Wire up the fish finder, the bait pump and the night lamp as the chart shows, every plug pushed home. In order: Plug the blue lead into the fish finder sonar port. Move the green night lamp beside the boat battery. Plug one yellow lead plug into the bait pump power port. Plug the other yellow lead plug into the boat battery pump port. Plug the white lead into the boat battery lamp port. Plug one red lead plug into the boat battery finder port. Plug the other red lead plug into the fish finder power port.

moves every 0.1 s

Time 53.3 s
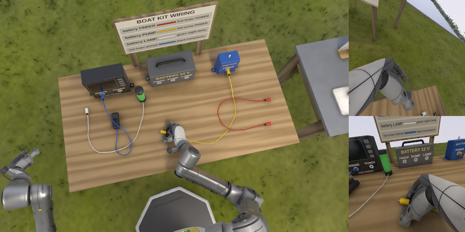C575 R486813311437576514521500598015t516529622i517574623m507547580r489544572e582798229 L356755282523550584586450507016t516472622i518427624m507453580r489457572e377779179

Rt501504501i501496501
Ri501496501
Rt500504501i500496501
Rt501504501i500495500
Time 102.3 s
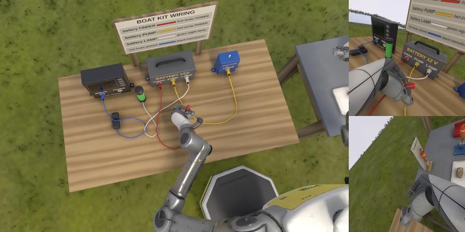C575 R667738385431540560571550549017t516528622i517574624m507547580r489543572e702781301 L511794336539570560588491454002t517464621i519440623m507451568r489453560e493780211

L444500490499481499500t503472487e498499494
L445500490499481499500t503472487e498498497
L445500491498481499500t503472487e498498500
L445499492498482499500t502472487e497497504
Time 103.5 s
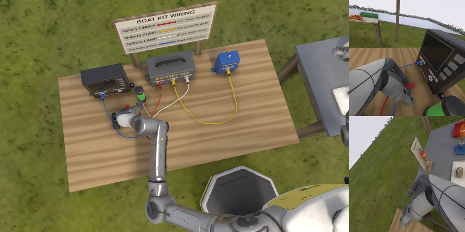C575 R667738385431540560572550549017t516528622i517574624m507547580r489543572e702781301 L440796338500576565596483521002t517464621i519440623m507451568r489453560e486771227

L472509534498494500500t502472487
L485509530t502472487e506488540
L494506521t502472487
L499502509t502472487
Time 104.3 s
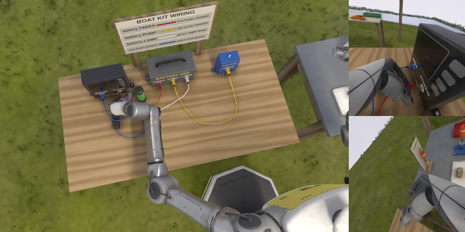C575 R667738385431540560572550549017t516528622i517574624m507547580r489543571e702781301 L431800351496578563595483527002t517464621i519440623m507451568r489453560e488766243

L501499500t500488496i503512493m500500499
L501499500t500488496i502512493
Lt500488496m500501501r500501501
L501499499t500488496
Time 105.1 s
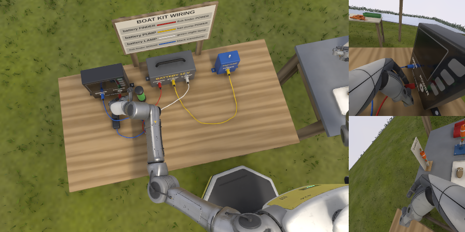C575 R667738385431540560572550549017t516528622i517574624m507547580r489543572e702781301 L431800352496578563595483527003t517465622i520440623m507452567r489453560e488766243

L501503502t500487496
L500503502t500487496
L500503502t500487496
L500504502500501499500t500487496
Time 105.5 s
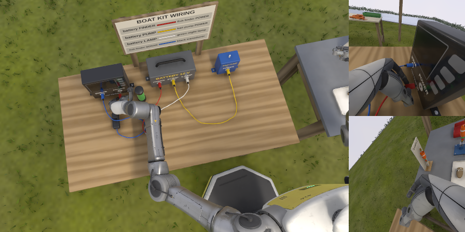C575 R667738385431540560572550549017t516528622i517574624m507547580r489543572e702781301 L431802353496578563595483526003t517465622i520440623m507452567r489453560e489766244

L501504502t500487496
L501503502t500487496i502512494
L500503502499500500500t500487496
L500502503t501487495
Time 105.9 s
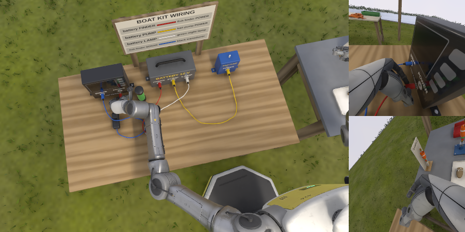C575 R667738385431540560572550549017t516528622i517574624m507547580r489543571e702781301 L431804354498578562595482526003t517465622i520440623m507452567r489453560e490766246

L500501504t500487495
L500500504t500487495
L500499504t500487496
L499498504t500487496
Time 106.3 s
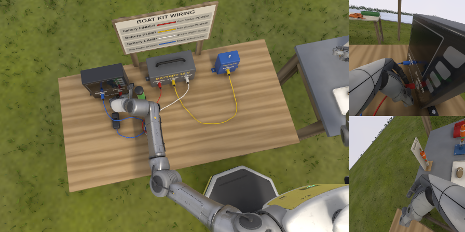C575 R667738385431540560572550549017t516528622i517574624m507547580r489543572e702781301 L431805356498578562595482526003t517465622i520440623m507452567r489453560e490765249

L499498504t500487496
L500498504t501486495i502514492m500500501
Lt501483493i502516490
L501500504t502480492i501519488
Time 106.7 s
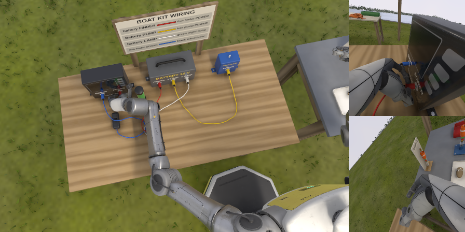C575 R667738385431540560571550549017t516528622i517574624m507547580r489543572e702781301 L430804357497578562595482526002t517464621i525441622m507452568r489453560e491764250

L501500504t502477491i499520487
L501499503t503474489i503523485
L500499503t503471487i505524484
L500499504t503472487
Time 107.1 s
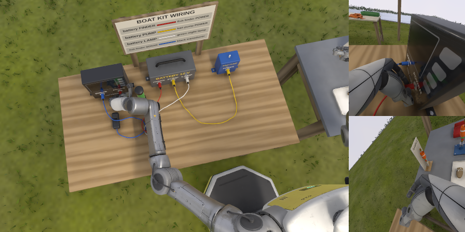C575 R667738385431540560571550549017t516528622i517574624m507547580r489543572e702781301 L430805358497578562595482526002t517464621i520441622m507452568r489453560e491764251

L500499505t503472487
L500499506t503472487
L499499507t503471487
L499499508t503471487
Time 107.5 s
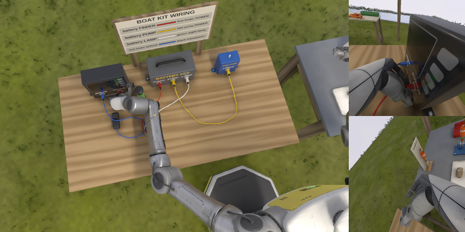C575 R667738385431540560571550549017t516528622i517574624m507547580r489543572e702781301 L430804359498578562595482526002t517464621i520441622m507452568r489453560e491764252

L499500508t503471487
Lt503472487i505524483
Lt503472487
Lt503472487
Lt503472487
L500499505t502478492i504519489
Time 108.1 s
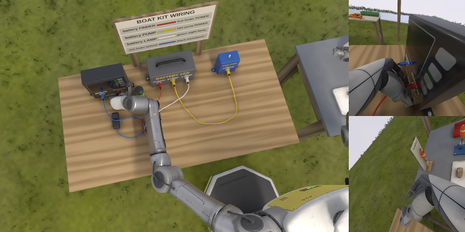C575 R667738385431540560571550549017t516528622i517574624m507547580r489543572e702781301 L430805359497578562595482526002t517465621i520441621m507452568r489453560e492763253

L500499502t500492498i501507497
L501499499t500501500i501500500
Li500499500
Lt500501500
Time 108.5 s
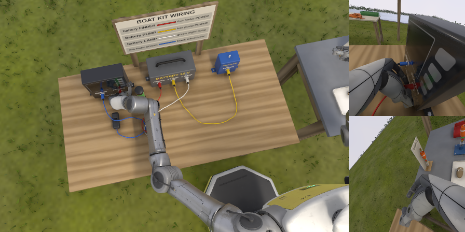C575 R667738386431540560572550549017t516528622i517574624m507547580r489543572e702781301 L430804359498578562595482526005t517467621i520439622m507452568r489453560e491764253

Li500499500
Lt500502500i500498500
Lt499507500i499491500m500501504r500501503
L501498498t499508501i498487501m500501506r500501505
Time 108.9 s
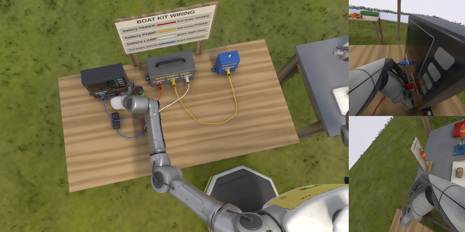C575 R667738385431540560572550549017t516528622i517574624m507547580r489543572e702781301 L430805359498578562595482526009t517469621i519436622m507452569r489454561e491764253

L501491492t499505501i498490501m500500506r500501506
L501482485501500500500t500501501i499496501m500500507r500501506
L502475474503499500500t500498500m500500506r500501505e487504471
L504473464506499500500r500501504e486508459
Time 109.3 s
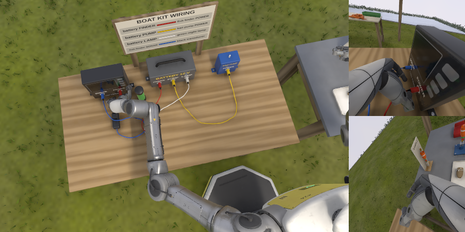C575 R667738385431540560571550549017t516528622i517574624m507547580r489543572e702781301 L431797352497576564595482526017t516473622i518426623m507453579r489456569e488765245

L507475456508499499500m500500502r500501503e489512450
L509477453510498498500e494514447
L510476453511498496500e496512448
L510472455511498494500e497507453
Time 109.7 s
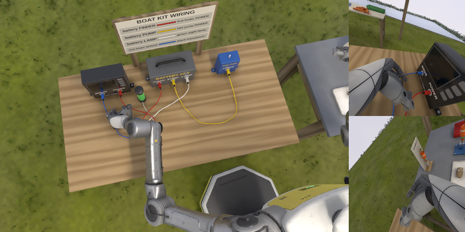C575 R667738385431540560571550549017t516528622i517574624m507547580r489543572e702781301 L435786333497566575593474526017t516472622i518426623m507453580r489456571e485771223

L510469460509499491500e496501461
L509469465507499490500e495497470
L508474471504500491500
L506481478502500492500
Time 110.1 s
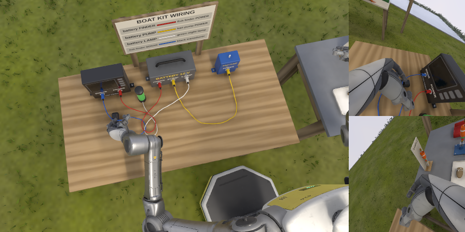C575 R667738385431540560571550549017t516528622i517574624m507547580r489543572e702781301 L438775320504559581589461525017t516472622i518426623m507453580r489456571e483771208

L503489488501501495500
L501496495
hold
hold
hold
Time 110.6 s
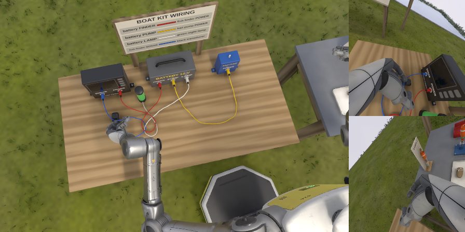C575 R667738385431540560572550549017t516528622i517574624m507547580r489543571e702781301 L439773318506558581587458524017t516472622i518426623m507453580r489456571e483770206

hold
hold
L500498498
hold
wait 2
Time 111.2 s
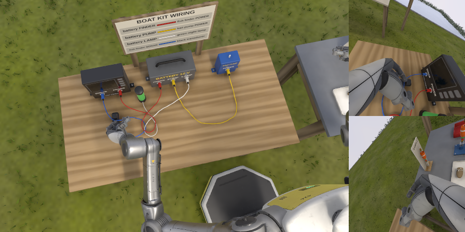C575 R667738385431540560572550549017t516528622i517574624m507547580r489543572e702781301 L439773317506558581587458524017t516472622i518426623m507453580r489456571e483770205

hold
hold
hold
hold
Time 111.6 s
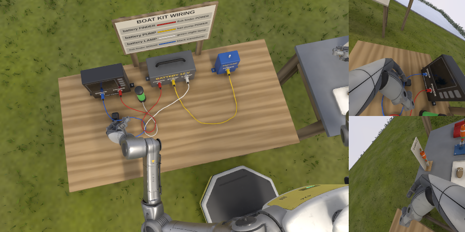C575 R667738385431540560572550549017t516528622i517574624m507547580r489543572e702781301 L439773317506558581587458524017t516472622i518426623m507453580r489456571e483770205

hold
hold
hold
hold
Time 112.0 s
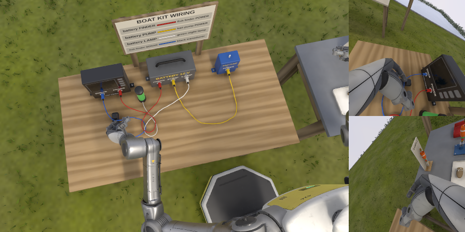C575 R667738385431540560572550549017t516528622i517574624m507547580r489543572e702781301 L439773317506558581587458524017t516472622i518426623m507453580r489456571e483770205

done
